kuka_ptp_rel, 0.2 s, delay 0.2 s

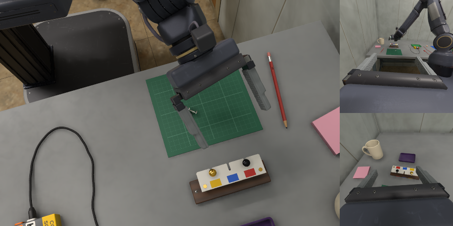R joints 37 25 1 112 51 -48 141, 417 -604 139, 31 -81 -50, -94 -35 -1, 110. L joints 5 25 -8 123 70 78 31, 369 49 253, 2 -100 -7, -100 -2 0, 110. Torso joints 500. Camera 312 -756 652, 1 34 -94, 98 -19 -6

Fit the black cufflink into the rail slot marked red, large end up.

END
